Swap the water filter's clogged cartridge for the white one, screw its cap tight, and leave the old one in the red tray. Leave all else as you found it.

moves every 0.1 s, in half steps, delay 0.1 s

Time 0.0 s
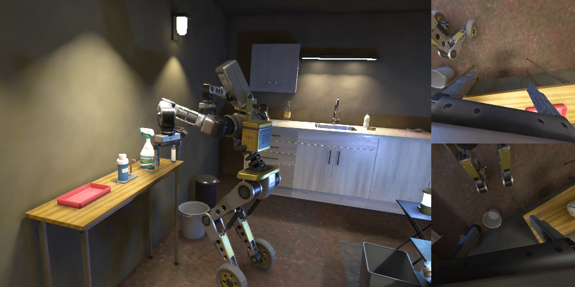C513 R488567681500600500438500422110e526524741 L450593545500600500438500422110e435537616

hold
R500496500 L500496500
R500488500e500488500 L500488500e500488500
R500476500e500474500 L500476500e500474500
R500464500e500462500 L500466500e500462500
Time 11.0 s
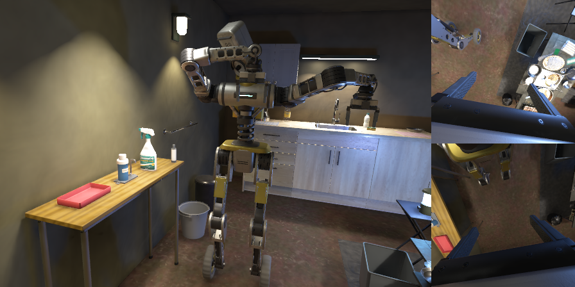C513 R540522557500600500597500476110e470479569 L680548579500600500597500476110e623492539

B565500501
B569500501
B571500501
B571500500
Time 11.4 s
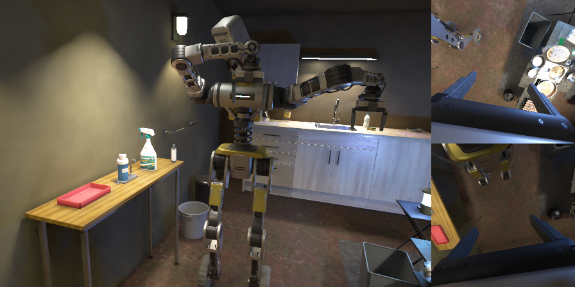C513 R534522530500600500597500476110e464479542 L673548552500600500597500476110e616492513

B570500500
B568500500
B565500501
B561500501
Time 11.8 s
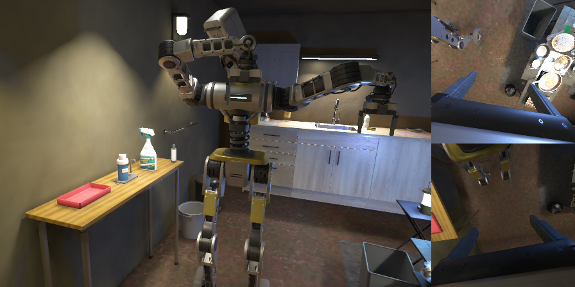C513 R527522501500600500597500476110e457479513 L666548523500600500597500476110e609492483

B555500500
B548500500
B541500500
B533500500
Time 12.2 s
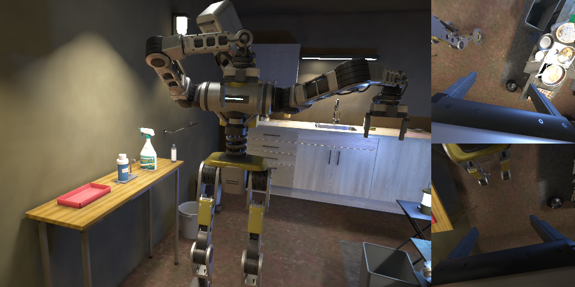C513 R521522478500600500597500476110e452479490 L661548501500600500597500477110e604492460

B524500500
B514500500
hold
B501500496
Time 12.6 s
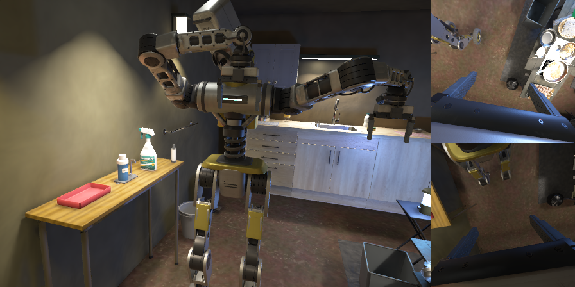C513 R519522469500600500597500476110e449479479 L659548492500600500597500477110e601492449

B501500489
B503500481
B505500473
L498500499 B506500466
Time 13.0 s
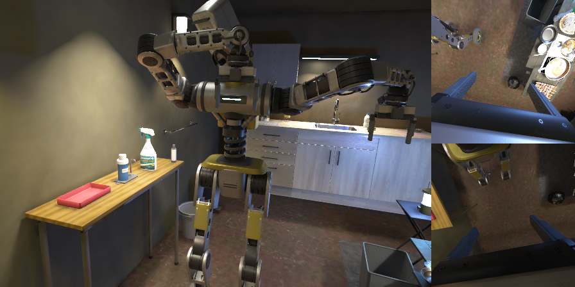C513 R517522469500600500596500473110e447479481 L657548486500600500596500473110e598492447

B506500459
L498500499 B507500453
B508500446
R498500499 L499500497 B509499441
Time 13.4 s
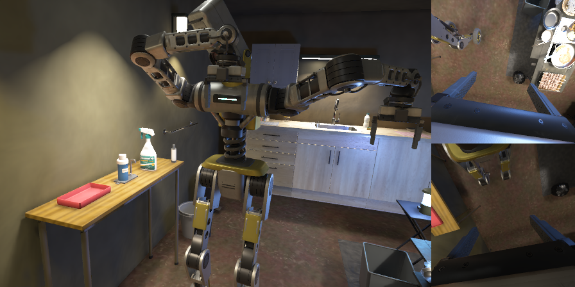C513 R507522468500600500592500461110e440479487 L648548467500600500592500461110e586492436

B510499435
R497500501 B510499430
B511500426
B511499423
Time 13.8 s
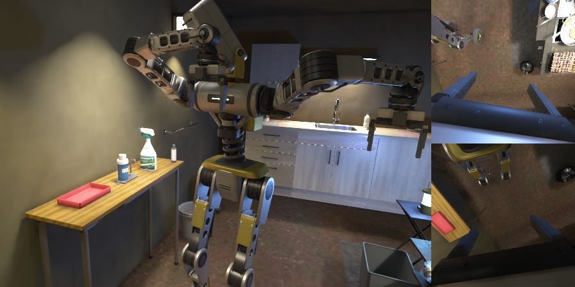C513 R492522469500600500582500443110e430479500 L630548440500600500583500444110e564492422

B512499420
L498498499 B512499417
B513499415
B513499414
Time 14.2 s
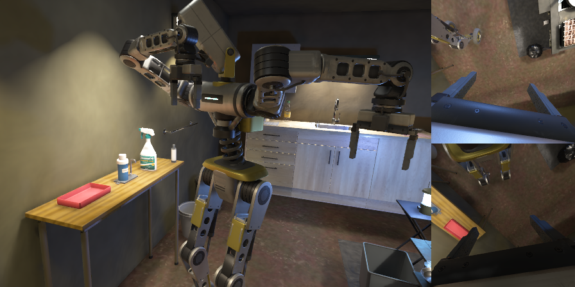C513 R474522474500600500567500425110e422479519 L601548412500600500567500425110e533492411

B512499414
B512499415
B512499416
B512499418
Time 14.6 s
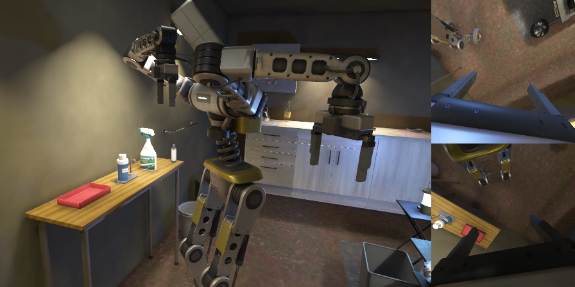C513 R457522484500600500546500411110e418479540 L565548392500600500546500411110e499492408

B512499420
B512499424
B511500427
B510500432
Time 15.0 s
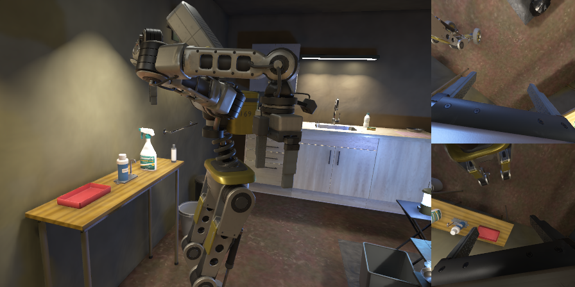C513 R444522496500600500524500403110e419479561 L527548382500600500524500403110e466492413

B509499436
L503500501 B508499442
B507500448
B507500454
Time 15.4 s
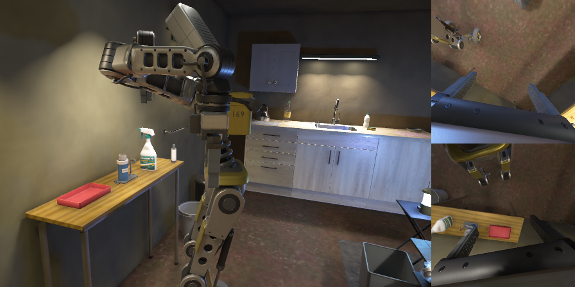C513 R436522508500600500505500400110e424479576 L497548380500600500505500400110e442492422

B506500461
B505500468
B504500475
B503500483
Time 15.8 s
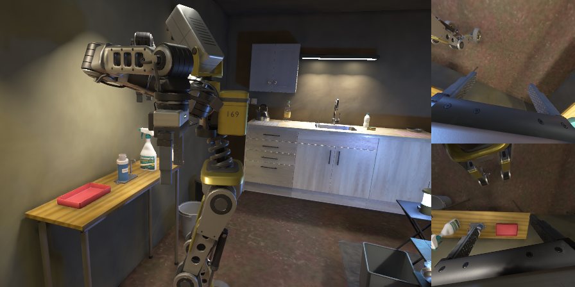C513 R432522515500600500494500400110e428479585 L479548382500600500494500400110e428492430

R500500497 L504500499 B501500491
hold
hold
hold
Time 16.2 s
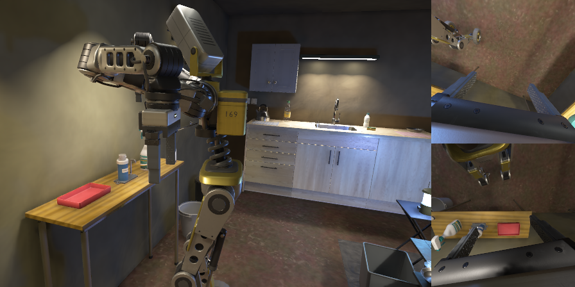C513 R432522517500600500492500400110e430479588 L476548382500600500492500400110e424492433

hold
R495506507500506500500
R490514513500512500495
R481526527500522500500
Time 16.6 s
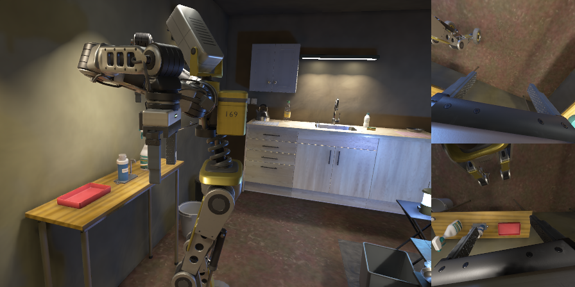C513 R431523517500600500489500401108e430479588 L476548382500600500492500400110e424492433

R471538540500532500495
R463552552500544500500
R455560562500554500494
R454564566500558500500
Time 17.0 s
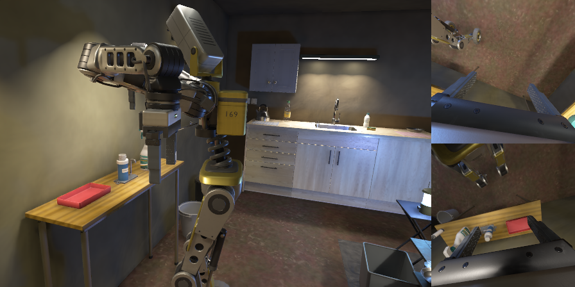C513 R425532526500600500463500407094e429482596 L476548382500600500492500400110e424492433

R452566567500558500495
R452566567500556500500
R452564567500556500494
R452564567500558500500e515526548
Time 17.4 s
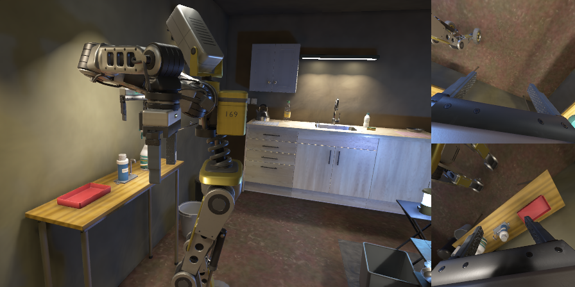C513 R415546541500600500428500431083e431489610 L476548382500600500492500400110e424492433

R452566567501558502495e516524544
R452566567501558502500
R452564567500558500494
R452564567500556500500
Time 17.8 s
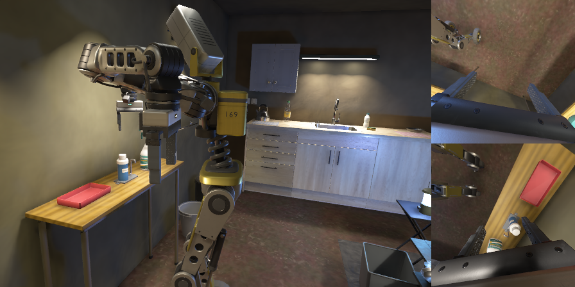C513 R405560555500600500406500467072e434496619 L476548382500600500492500400110e424492433

R452566567500556500494
R452566567501558502500
R454564566501558502496
R455560562500554500500e505522512
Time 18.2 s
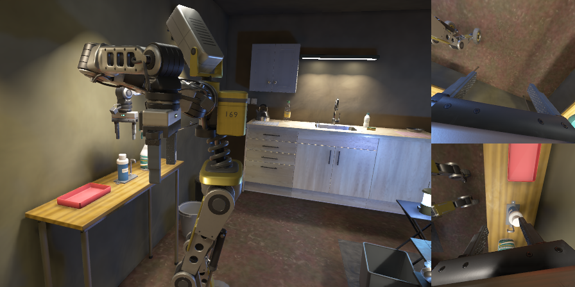C513 R394574569500600500400500509062e436503626 L476548382500600500492500400110e424492433

R459558556500548500497
R467552544501538502500
R478546532501526502500
R489532518500514500500
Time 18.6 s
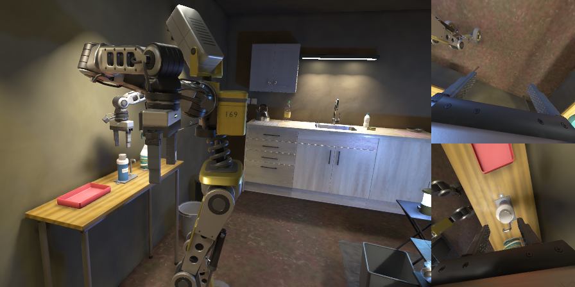C513 R387586580501600500409500541059e436509627 L476548382500600500492500400110e424492433

R495522507500506500500
hold
R500504500
R500500500
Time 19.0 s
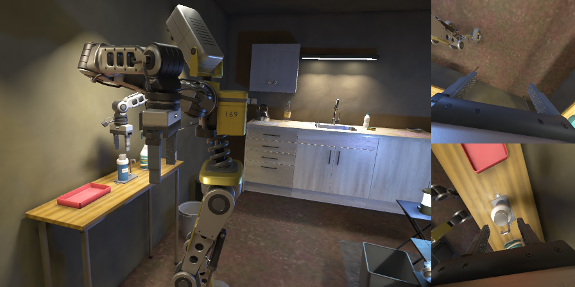C513 R386590582501600500411500545059e436512627 L476548382500600500492500400110e424492433

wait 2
R500508497498506501500
R503520495498512501496
R506536495500512500500
R505546496502510499497
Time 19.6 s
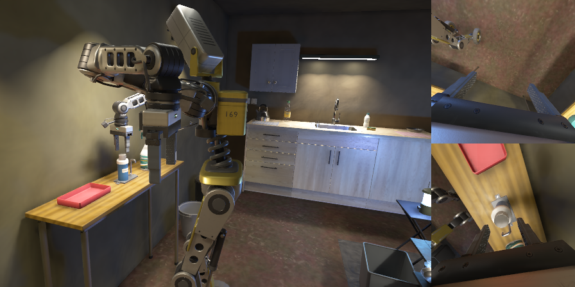C513 R386592581500600499412500548055e436513627 L476548382500600500492500400110e424492433

R500540497500506500500
R499526498
R500512500
hold
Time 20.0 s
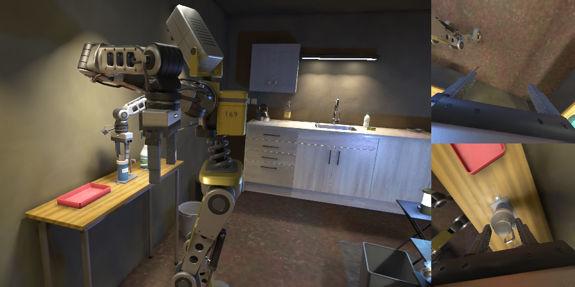C513 R386600581500600500415500552052e435517626 L476548382500600500492500400110e424492433

hold
R500500500500500500460
R500498500500500500460
R500498500500500500463
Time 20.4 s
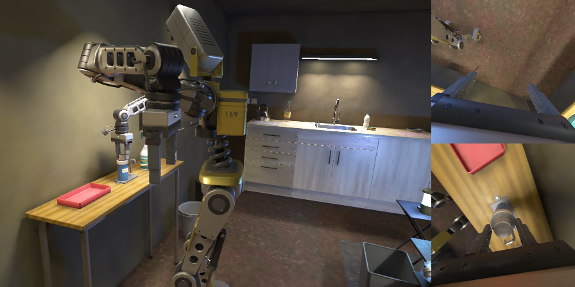C513 R386601581500600500415500552037e435517626 L476548382500600500492500400110e424492433

hold
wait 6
R500496500500476500500
R500496500500446500500e496496498
R502496499500414500500
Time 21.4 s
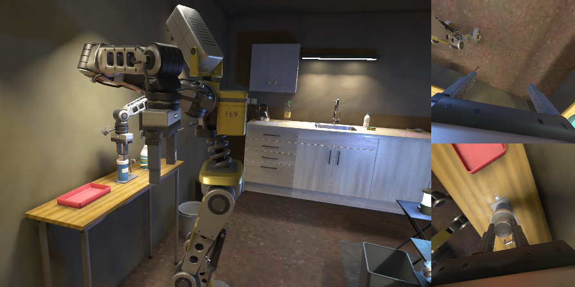C513 R386601581500600500412500547033e435517626 L476548382500600500492500400110e424492433

R502496499500392500500
R502496499500380500500e499498498 Le500502500
R502496499500376500500
R502496499500376500500
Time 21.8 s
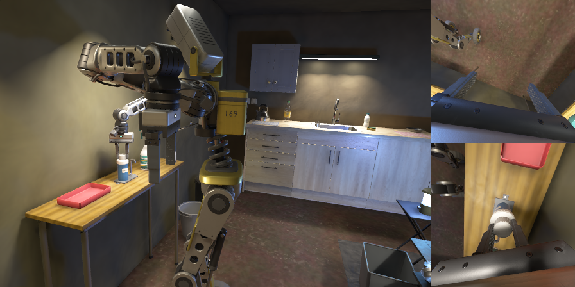C513 R386600581500600500403500476033e435517626 L476548382500600500492500400110e424492433

R502496499500376500500e500498503
R502496499500376500500
R503496500500376500500
R503496500500378500500e500496503
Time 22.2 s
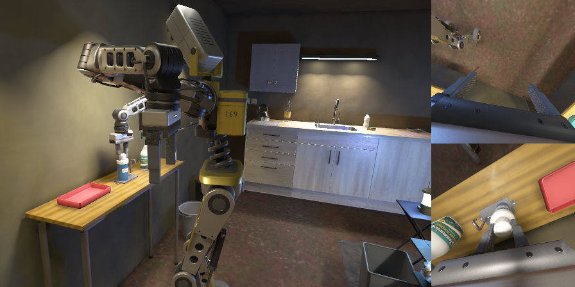C513 R386600581500600500459500409033e435517626 L476548382500600500492500400110e424492433

R503496500500378500500
R503496500500376500500
R503496500500376500500e504500505
R504496502500376500500
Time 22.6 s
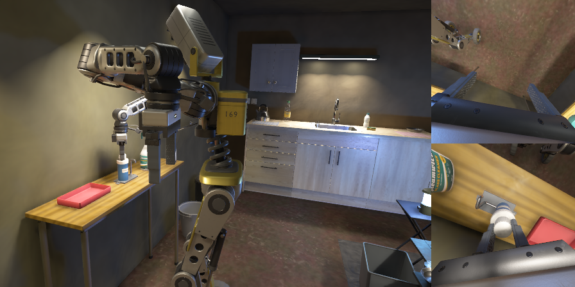C513 R386600581500600500546500411033e435518626 L476548382500600500492500400110e424492433

R503496503500378500500e501492504
R503496503500378500500
R503496503500376500500
R501496502500376500500e504500505
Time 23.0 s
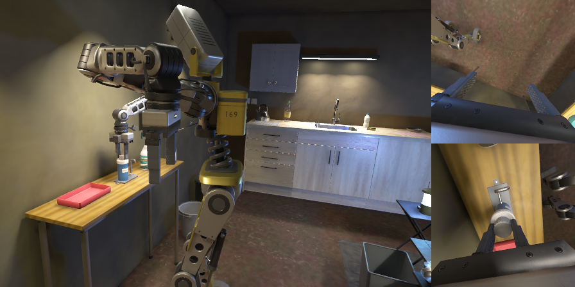C513 R386600580500600500598500480033e435517626 L476548382500600500492500400110e424492433

R501496502500376500500
R500496503500378500500e503498503
R500496503500378500500
R500496503500376500500e503498503
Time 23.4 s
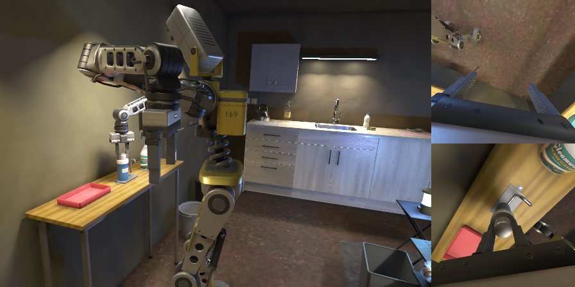C513 R386600580500600500576500565033e435518626 L476548382500600500492500400110e424492433

R500496503500376500500
R498496501500378500500e501496502
R498496501500382500500
R498496501500402500500
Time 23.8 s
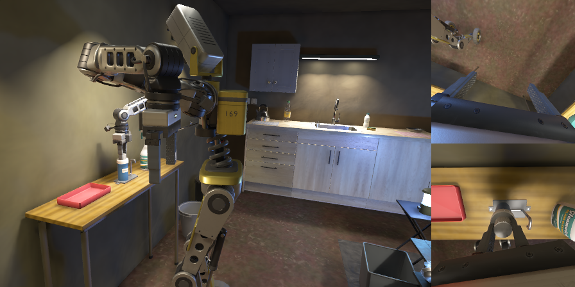C513 R386600581500600500497500600033e435518627 L476548382500600500492500400110e424492433

R500496500500428500500
R500496500500460500500e496492498
hold
hold
